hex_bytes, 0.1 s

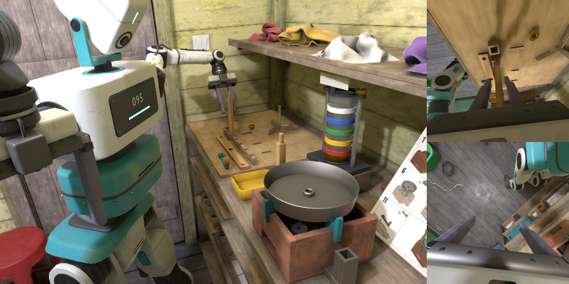R -232 266 317, 0 100 0, 61 0 79, 128. L 38 419 1316, 15 81 -57, 96 0 26, 39. Base. Camera 1403, -3 40 92, 100 7 0

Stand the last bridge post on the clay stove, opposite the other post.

8008008008008008000007CA801840800800800B1B800800800
